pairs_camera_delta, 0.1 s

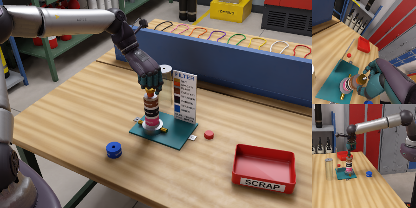R -19 -50 1068, 4 80 59, 78 34 -52, 25, tips 15 19 124, 15 74 125, 6 44 74, -10 40 66, -21 39 59. Base. Camera 762, -5 -81 -59

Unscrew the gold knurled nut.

position x=-3 y=+0 z=+1 rotation rx=+0.9 ry=+26.9 rz=+19.5 grip=-8 thumb thumb_x=+0 thumb_y=+8 thumb_z=+0 index index_x=+0 index_y=-8 index_z=+0 middle middle_x=+0 middle_y=+0 middle_z=-1 ring ring_x=+0 ring_y=+0 ring_z=+0 little little_x=+0 little_y=+0 little_z=+0 | base forward=+0 left=+0 turn_left=+0.0
